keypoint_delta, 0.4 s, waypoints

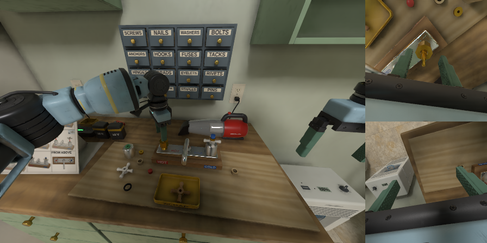R 340 210 196, 0 100 -1, -99 0 12, 110. L -88 314 398, -1 100 1, -47 -1 88, 51. Base. Head 7 32. Camera 455, 0 54 84, 100 0 0

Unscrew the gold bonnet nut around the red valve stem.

R500501500500499500500499500 L506543500527501508477500492 B500500500
